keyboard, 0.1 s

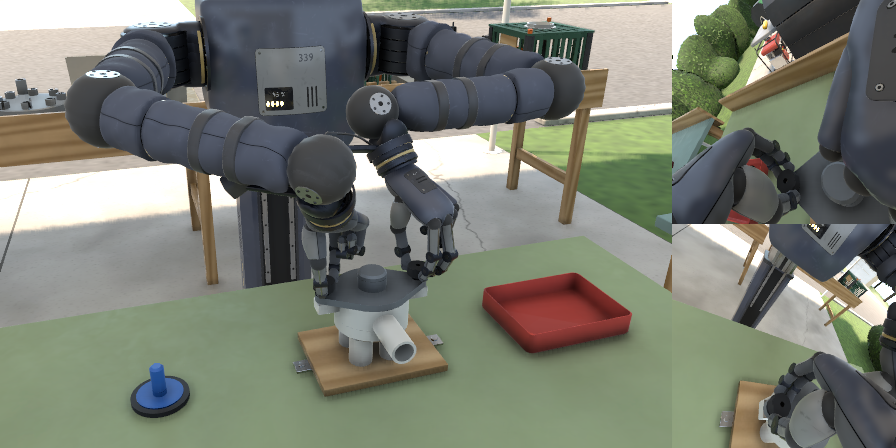R -15 423 735, 1 100 0, 13 0 99, 20, tips 16 29 124, 23 64 125, 5 64 125, -10 43 56, -22 42 51. L 114 423 777, -1 100 0, -73 0 69, 20, tips 15 -28 124, 24 -63 126, 5 -63 125, -11 -42 56, -22 -42 51. Base. Camera 558, 0 42 91, 100 0 0

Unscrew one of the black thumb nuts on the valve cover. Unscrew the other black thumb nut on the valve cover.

R> q1 x15 L> q1 x15
